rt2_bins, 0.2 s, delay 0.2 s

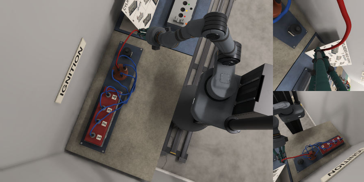R 563 -194 1072, 61 -29 -73, 78 9 62, 13. Base. Camera 385 347 2286, 7 -16 -98, -95 -32 -2

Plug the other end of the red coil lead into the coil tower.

0 143 157 127 145 123 135 255 128 128 128
